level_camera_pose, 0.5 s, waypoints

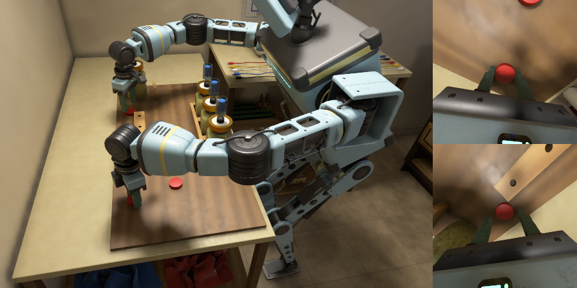R -305 680 1035, 0 100 -1, -31 -1 -95, 57. L -200 708 591, 0 100 -1, 54 -1 -84, 41. Base. Camera 735, 3 64 77, 100 -5 0
R424670509500600499469499405057 L450677398500600499554499416041 B500500500

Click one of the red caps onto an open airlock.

L450672398500600499554499416027
